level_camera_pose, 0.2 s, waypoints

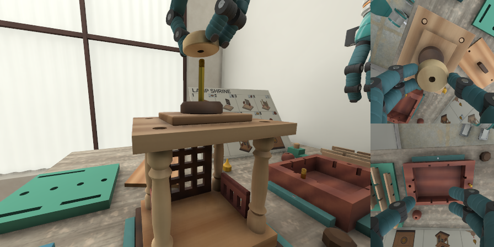R 359 -22 258, 1 100 0, -93 1 -35, 45, tips 0 -32 145, 12 30 146, -12 30 146. L 20 -86 183, -1 100 0, -68 0 73, 37, tips 0 28 145, 12 -26 146, -12 -26 146. Base. Camera 199, 0 14 99, 100 0 0
R590495315501600500407501465045t500500500i500500500m500500500 L505479296499600500432500573037t500500500i500500500m500500500 B500500500

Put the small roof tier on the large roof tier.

L505479296499600500432500573023t500483495i500514496m500512497
